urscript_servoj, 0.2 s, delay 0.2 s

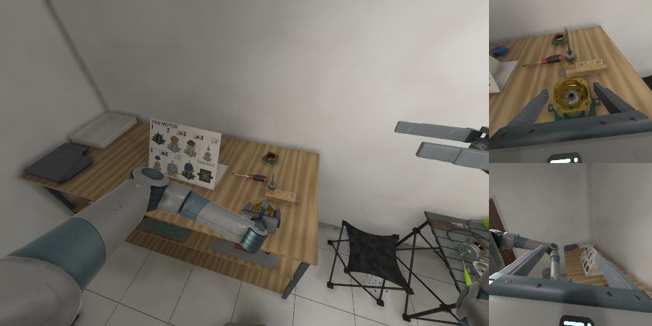R joints 21 39 36 125 -60 87 -4, 442 -312 1435, 35 93 -7, 89 -36 -27, 128. L joints 64 10 -118 102 2 -77 -71, 595 -67 932, 77 -19 -61, -25 -97 0, 115. Torso joints 923. Base. Head 2 44. Camera 138 0 1652, 72 3 -70, 3 -100 0
servoj([0.3698, 0.6727, 0.6262, 2.1886, -1.0485, 1.5270, -0.0637]) # right
rq_move(0) # right
servoj([1.1220, 0.1712, -2.0539, 1.7764, 0.0281, -1.3505, -1.2401]) # left
rq_move(26) # left
set_torso([0.923])
set_base([0.000, 0.000, 0.0000])
set_head([0.0341, 0.7679])

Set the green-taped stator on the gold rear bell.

servoj([0.3702, 0.6727, 0.6253, 2.1897, -1.0492, 1.5263, -0.0629]) # right
servoj([1.2071, 0.2668, -2.0683, 2.0396, 0.0228, -1.4163, -1.2889]) # left
